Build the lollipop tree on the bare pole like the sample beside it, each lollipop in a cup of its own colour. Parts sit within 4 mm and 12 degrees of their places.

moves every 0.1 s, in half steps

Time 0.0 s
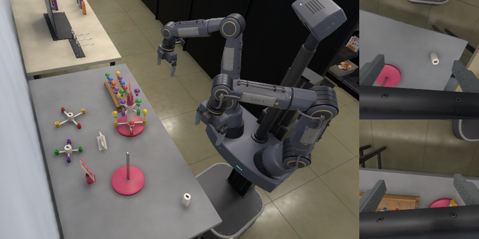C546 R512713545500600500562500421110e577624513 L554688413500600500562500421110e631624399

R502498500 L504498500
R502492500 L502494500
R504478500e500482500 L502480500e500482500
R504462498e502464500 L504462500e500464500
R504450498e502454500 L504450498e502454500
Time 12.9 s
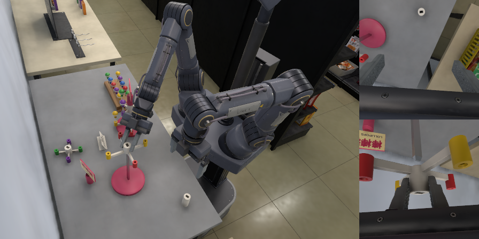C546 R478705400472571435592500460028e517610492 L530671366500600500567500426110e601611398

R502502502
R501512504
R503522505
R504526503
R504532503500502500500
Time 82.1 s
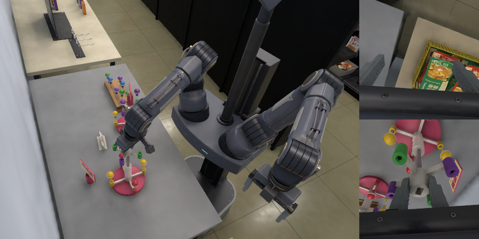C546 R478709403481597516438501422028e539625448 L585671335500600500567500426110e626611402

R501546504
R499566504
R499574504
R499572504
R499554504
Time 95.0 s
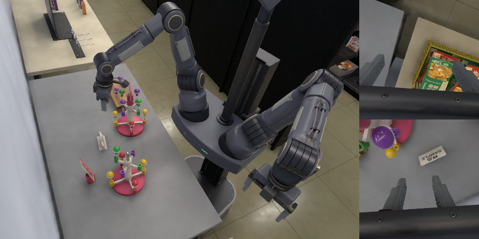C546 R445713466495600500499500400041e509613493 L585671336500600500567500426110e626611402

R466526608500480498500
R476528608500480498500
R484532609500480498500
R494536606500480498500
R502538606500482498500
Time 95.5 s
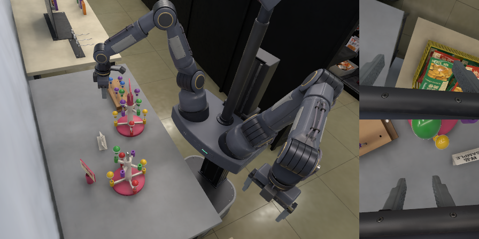C546 R440721494498600499517500402041e503616501 L585671336500600500567500426110e626611402

R514542609502482498500
R521542604502480500500
R525544601500480498500
R526550599500482498500
R524560584500484498500
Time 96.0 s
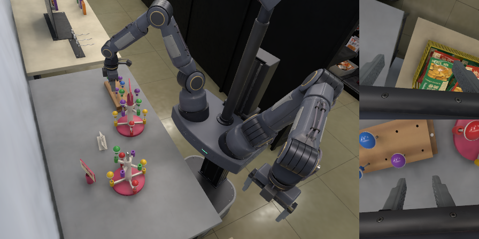C546 R445734521500600499534500406041e498619509 L585671336500600500567500426110e626611402

R518566565502488500500
R512558538502494500500
R506542513e468522495
R502524502
hold
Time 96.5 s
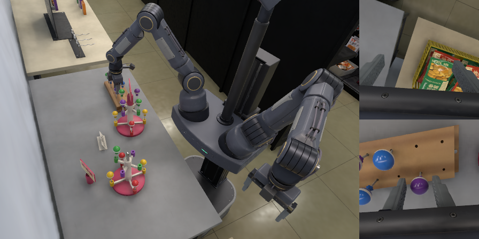C546 R447747530500600500539500408041e489625511 L585671336500600500567500426110e626611402

hold
R502496500500500500483
R502498500
hold
hold
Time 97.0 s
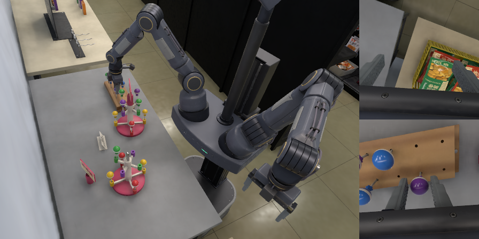C546 R447747530500600500539500408035e489625511 L585671336500600500567500426110e626611402

hold
R502498500500500500494
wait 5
R504500501
hold
hold
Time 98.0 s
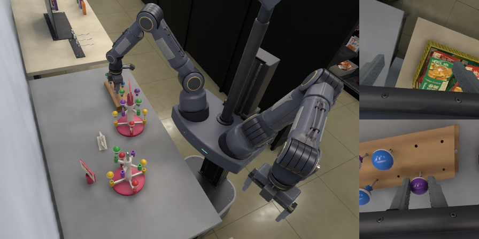C546 R447747530500600500539500408027e489625511 L585671336500600500567500426110e626611402

R504470501
R503438496
R499412482
R497404463
R492408442
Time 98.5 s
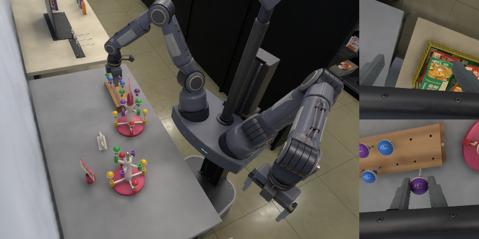C546 R447729525500600500539500408027e501618511 L585671336500600500567500426110e626611402

R489418424
R489428411
R492438406502500498500
R494444402
R501448399
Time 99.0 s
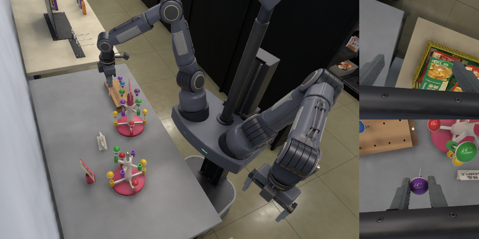C546 R444711500501600502539501408027e510613510 L585671336500600500567500426110e626611402

R513456399
R524464394500500500500
R534476398
R542484397500500498500
R549492400
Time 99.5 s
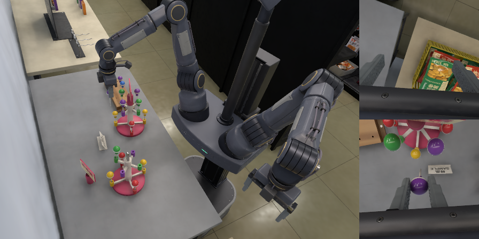C546 R451704473501600503539502408027e512612506 L585671336500600500567500426110e626611402

R556496399
R557500403500498500500
R557500403
R557500401502500498500
R557498403
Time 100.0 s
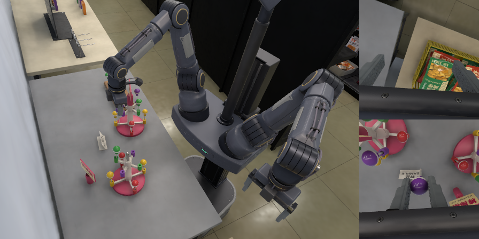C546 R466704446502600504539503408027e513611497 L585671336500600500567500426110e626611402

R559498402e509504439
R557498403
R557502403500500500500
R554504409
R546510422500500498500
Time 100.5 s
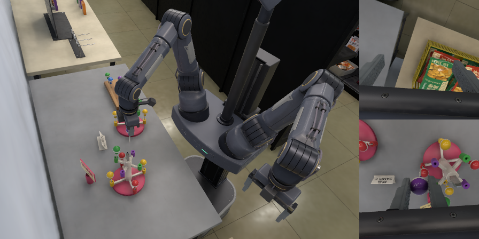C546 R480705420502600505539504408027e515613480 L585671335500600500567500426110e626611402

R535512443
R516508472
R505502493
hold
hold
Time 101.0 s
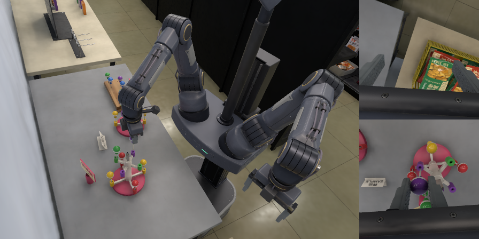C546 R483707414503600505539504408027e516615474 L585671335500600500567500426110e626611402

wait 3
R499500504
hold
R499498504
hold
hold
R500502500504500499500
R500506498507500497500
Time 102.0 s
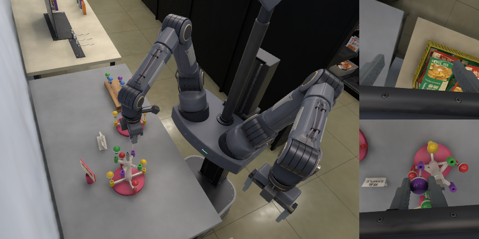C546 R483707415503600506539504408027e516615473 L585671335500600500567500426110e626611402

R500514498507500497500
R500518500504500499500
R500522502
R499524504
R501526504
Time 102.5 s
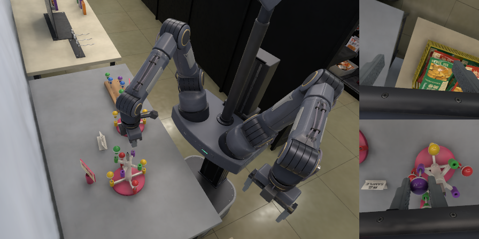C546 R483712414505599510539507408027e514617469 L585671335500600500567500426110e626611402

R501524504
R501514504
R500504502
hold
hold
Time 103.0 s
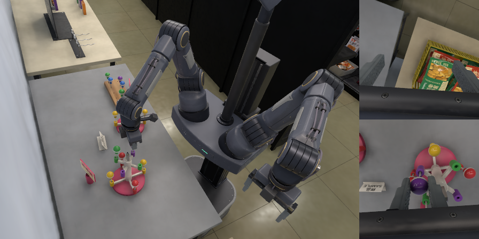C546 R483715414505599510539507408027e514618468 L585671335500600500567500426110e626611402

R502498502500500500514
hold
hold
hold
hold
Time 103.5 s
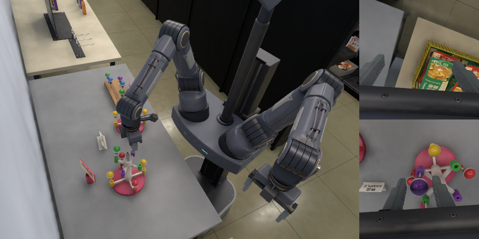C546 R483715414505599510539507408041e514618468 L585671335500600500567500426110e626611402

hold
hold
R498470500
R493440503500498500500
R484428524498494500500
R474434553498492500500
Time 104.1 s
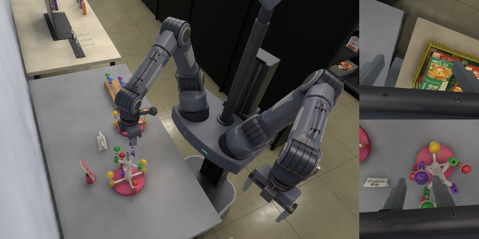C546 R482707414504599510540507409041e515616473 L585671335500600500567500426110e626611402

R462456581498488500500
R457484599500486502500
R454500604500484502500
R456506607498484500500
R456506607498484500500
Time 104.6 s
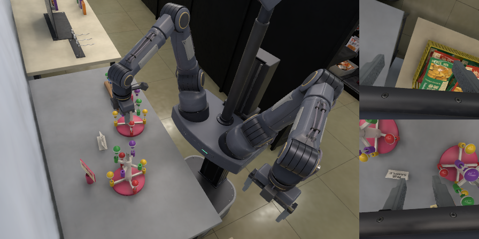C546 R472701437503600509551506414041e513612492 L585671335500600500567500426110e626611402

R455506609498484502500
R456506605498484502500
R456508607500484502500
R456508605500486500500
R456508607498484500500
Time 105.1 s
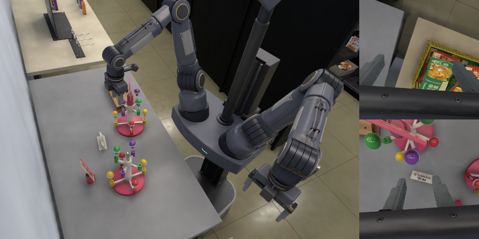C546 R459703468501600507564504423041e514611507 L585671336500600500567500426110e626611402

R456506607498484502500
R456506605498484502500
R458508605498484500500
R460512607498484500500
R468520608500484502500
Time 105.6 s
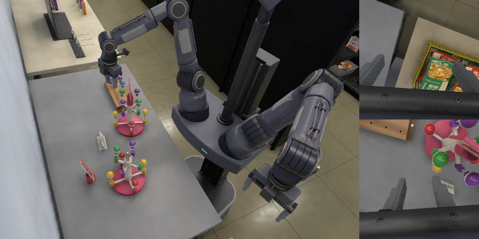C546 R447706496501600504575502433041e514612513 L585671336500600500567500426110e626611402

R475528610500482502500
R484536605498482500500
R491542604498484500500
R501550601498484502500
R509556600498482502500
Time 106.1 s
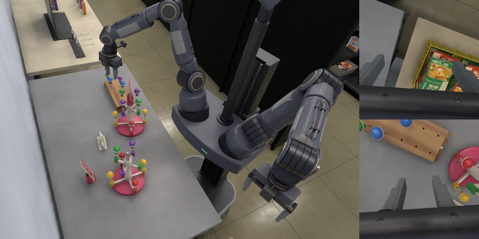C546 R444716523500600502584501445041e509614514 L585671336500600500567500426110e626611402

R513560599498482500500
R514560595500484500500
R514560593500484500500
R515564591498484500500
R512570579498486500500e442544520
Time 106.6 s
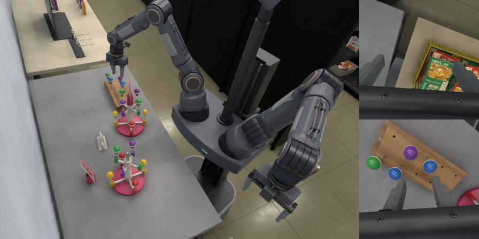C546 R447731546500600501590500457041e496622518 L585671336500600500567500426110e626611402

R509574558500490500500
R505562533500494502500
R504546513
R502524500
R502506498
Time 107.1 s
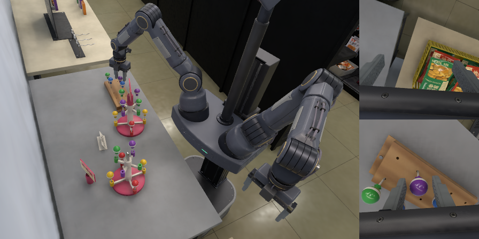C546 R448747557500600500593500463041e487630522 L585671336500600500567500426110e626611402

hold
R502498500500500500483
hold
hold
hold
hold
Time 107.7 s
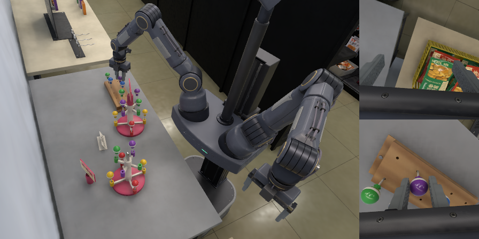C546 R448747556500600500593500463027e487630522 L585671336500600500567500426110e626611402

hold
R502498500500500500494
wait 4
R504498499
hold
R504498499500500500500
hold
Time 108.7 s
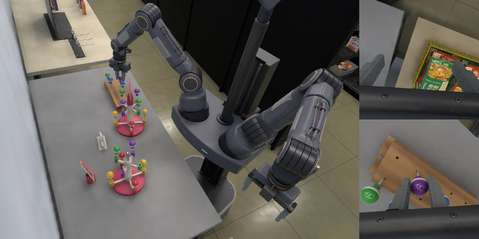C546 R448747556500600500593500463027e487630521 L585671336500600500567500426110e626611402

hold
R504470499
R504440499
R503410492
R505398482
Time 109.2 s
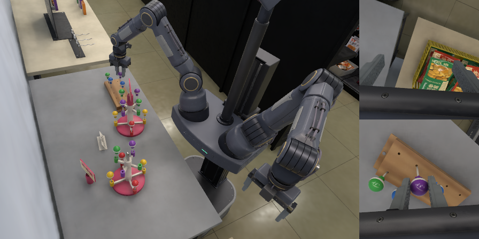C546 R449736555500600500593500463027e494624520 L585671336500600500567500426110e626611402

R507394469
R509396455
R513406443
R514412431
R516420423498500498500
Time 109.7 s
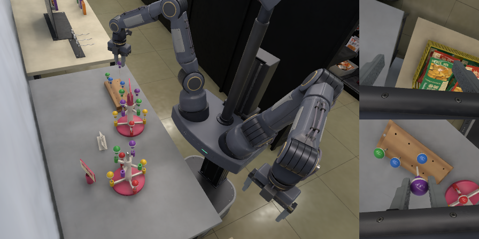C546 R451711543500600500593500463027e515613520 L585671336500600500567500426110e626611402

R516422418
R516428418
R517430416498500500500
R517434412
R516436407
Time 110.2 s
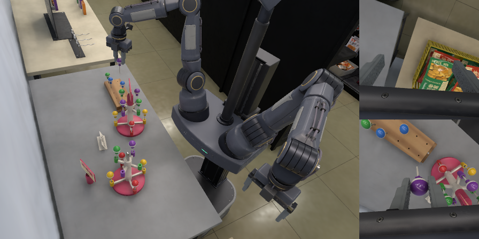C546 R455691520500600500593500463027e529611526 L585671336500600500567500426110e626611402

R518444406498500498500
R519454402
R519466398
R520476394
R520486392496500499500
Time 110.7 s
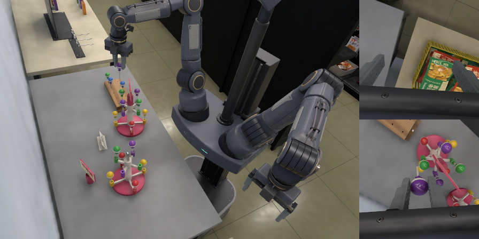C546 R459680493501600499593499462027e529611527 L585671336500600500567500426110e626611402

R520492392
R521496388
R521498388
R521500390
R521500390
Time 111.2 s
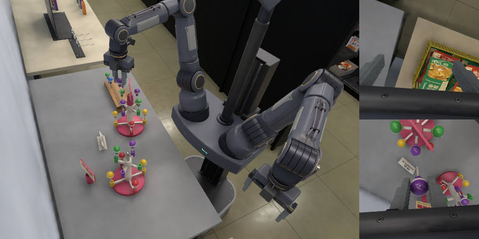C546 R464679464501600498593498462027e519611519 L585671336500600500567500426110e626611402

R523500390498500498500
R522498392
R520498392496500499500
R520500392
R520502392
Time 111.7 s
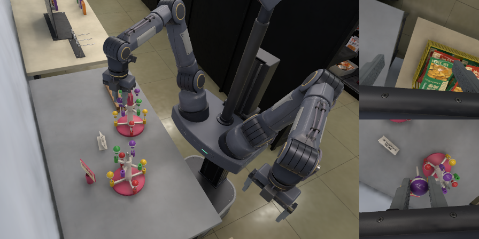C546 R468679437502600497593497462027e509613502 L585671335500600500567500426110e626611402

R520506392
R520518394
R519532400498498500500
R518548408
R517562416498500500500
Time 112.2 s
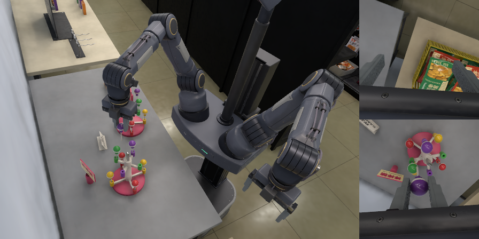C546 R473686406503600497593496463027e503619480 L585671335500600500567500426110e626611402

R515576425
R512584435496500499500
R507574453
R507556467
R504530484
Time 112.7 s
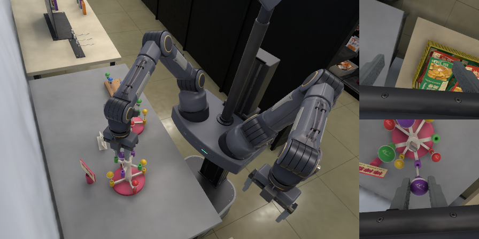C546 R476705390503600495593495463027e499627465 L585671335500600500567500426110e626611403

hold
hold
hold
hold
R500498502
R498502502502500498500
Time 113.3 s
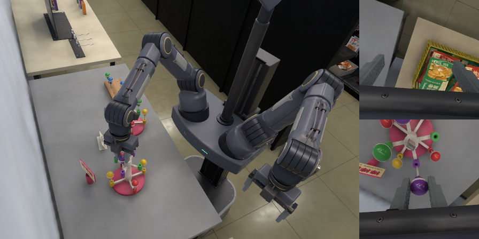C546 R476707389503600495593495463027e499628464 L585671335500600500567500426110e626611402

R496510501507500497500
R496518501507500497500
R498526502
R501530504
R501534504
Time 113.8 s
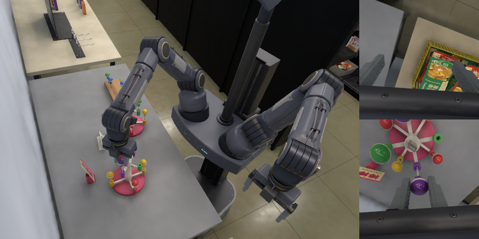C546 R475711389505600499593495463027e498631461 L585671335500600500567500426110e626611402

R499524504
R500510502
hold
hold
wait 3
R499498504
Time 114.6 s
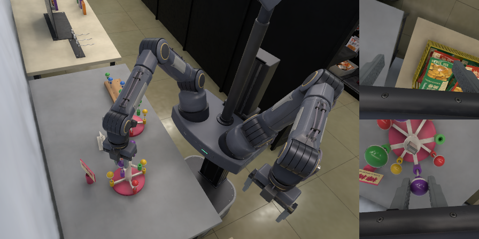C546 R475716389505600499593495463027e497632460 L585671335500600500567500426110e626611402

hold
hold
hold
R499498504500500500514
hold
hold
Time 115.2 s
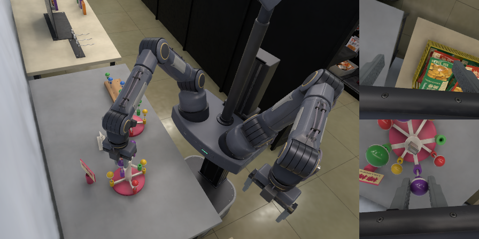C546 R475715389505600499593495463027e497632461 L585671335500600500567500426110e626611402

hold
R502500502
hold
hold
hold
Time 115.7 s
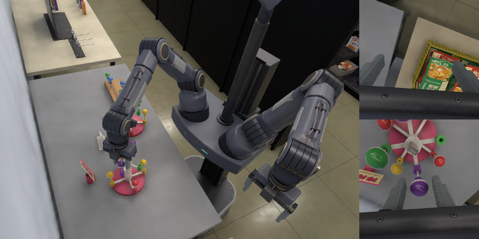C546 R475716389505600499593495463041e497632460 L585671335500600500567500426110e626611402

R499468504
R497438510
R489424535
R480432564
R472456591500498500500
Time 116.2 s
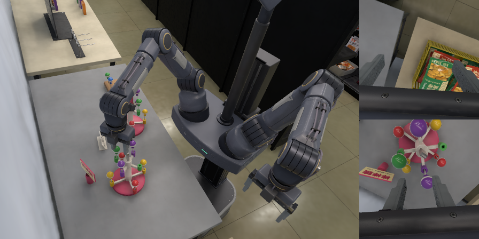C546 R472701398505600498593495463041e499626468 L585671335500600500567500426110e626611403

R470482605
R469498615502498500500
R471504615
R471506615502498500500
R469506613500498502500
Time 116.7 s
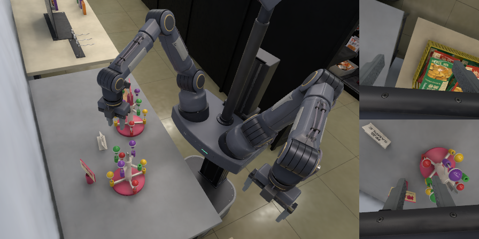C546 R464701427504600499594496465041e500618490 L585671335500600500567500426110e626611402

R469504613500498502500
R471504613502496500500
R471506613
R471506613500498500500
R471506615500498502500
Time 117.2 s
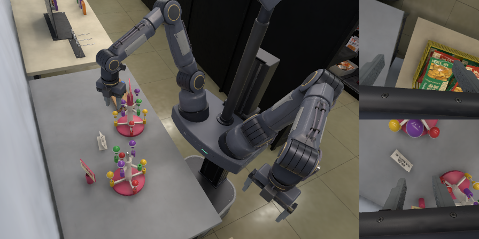C546 R457703457504600499594496467041e506614507 L585671336500600500567500426110e626611402

R471504611
R471504613502498502500
R471506613
R471506613502498500500
R471508613500496500500
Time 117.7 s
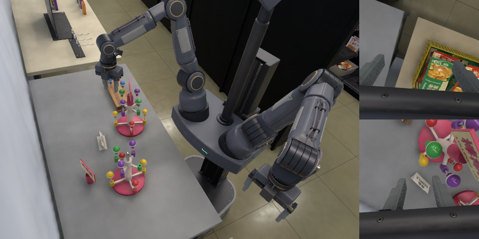C546 R449705486503600500595497469041e512613516 L585671336500600500567500426110e626611402

R471510611
R472516609502498502500
R472522609502498502500
R472530609
R472536605500498502500
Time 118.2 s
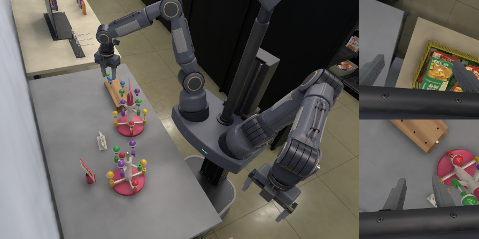C546 R441711515502600499596498471041e510614518 L585671336500600500567500426110e626611402

R474544605502498502500
R475550599502498502500
R475554597502496502500
R476556595
R476556595
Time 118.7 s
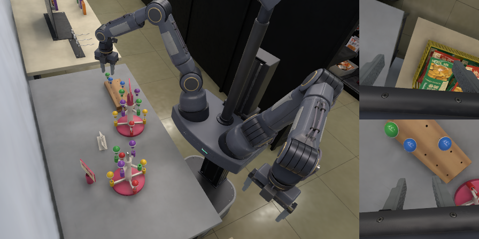C546 R435723538501600500596499473041e498622520 L585671336500600500567500426110e626611402

R476558595500498502500
R478558592
R482566580500498502500
R487572561
R493562533
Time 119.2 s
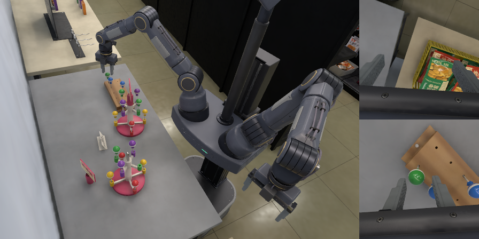C546 R430741560501600499597499475041e484636529 L585671336500600500567500426110e626611402

R499544510
R502522500
R502506500
hold
R502498498502500500483
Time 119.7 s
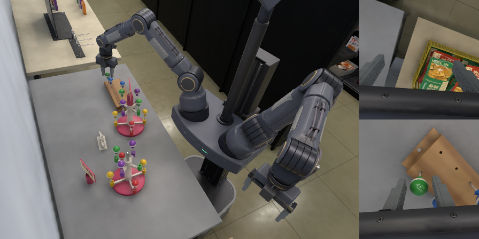C546 R429747562500600500597500475041e482640530 L585671336500600500567500426110e626611402

hold
hold
hold
hold
R504498501500500500495
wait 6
R504498499
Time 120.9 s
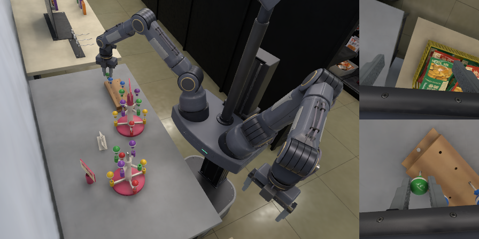C546 R429747562500600501597500475027e482639530 L585671336500600500567500426110e626611402

hold
hold
R502498500
R502494500
R502470500
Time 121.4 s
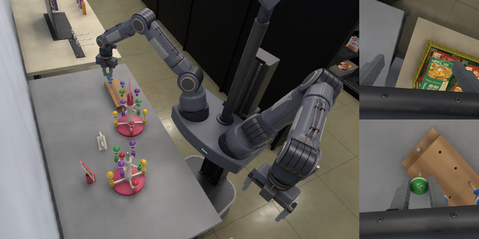C546 R429747562500600501597500475027e482639530 L585671336500600500567500426110e626611402

R504438501
R507408495
R514396488
R526392478
R535396467
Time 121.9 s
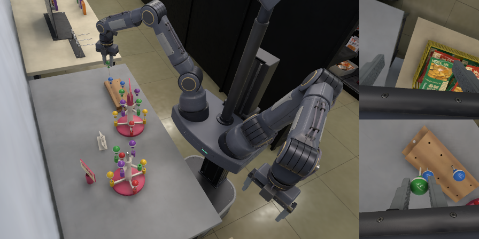C546 R433722558500600501597500475027e492627526 L585671336500600500567500426110e626611402

R547408456
R557418446
R566432437
R573440430
R576454426
